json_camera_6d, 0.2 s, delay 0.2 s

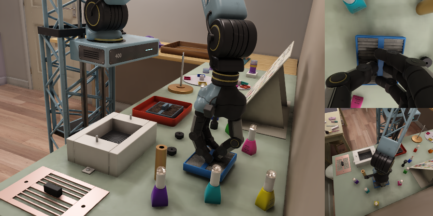R 128 107 727, -8 93 37, -86 -25 45, 7, tips 0 -13 174, 30 0 175, 0 17 179, -30 3 175. Camera 407, 6 -93 -36
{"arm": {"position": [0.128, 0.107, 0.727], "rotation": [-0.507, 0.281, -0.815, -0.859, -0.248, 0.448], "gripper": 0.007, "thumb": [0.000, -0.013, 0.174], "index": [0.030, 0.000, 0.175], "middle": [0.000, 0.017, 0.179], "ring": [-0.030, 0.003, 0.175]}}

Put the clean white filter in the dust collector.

{"arm": {"position": [0.121, 0.034, 0.703], "rotation": [-0.499, 0.282, -0.820, -0.863, -0.244, 0.442], "gripper": 0.000, "thumb": [0.000, -0.003, 0.169], "index": [0.030, -0.001, 0.174], "middle": [0.000, 0.005, 0.175], "ring": [-0.030, 0.003, 0.175]}}
